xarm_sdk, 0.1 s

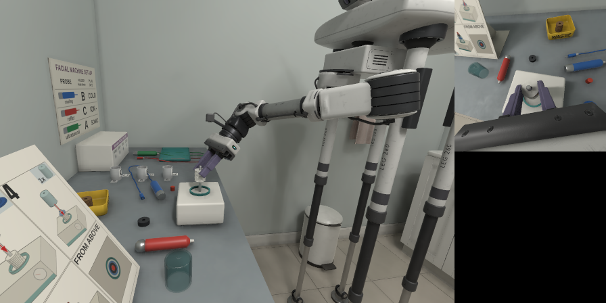R 722 100 137, 66 24 -71, 35 -94 0, 30. Base. Camera 791 715 367, -22 -94 -26, -98 21 5
arm.set_servo_cartesian([722.3, 99.9, 136.6, -179.8, -44.4, 20.1])
arm.set_gripper_position(232)
base.move(0.0, 0.0, 0.0)

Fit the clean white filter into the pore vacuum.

arm.set_servo_cartesian([722.3, 99.9, 115.6, -179.8, -44.4, 20.1])
arm.set_gripper_position(1)
base.move(0.0, 0.1, 0.0)
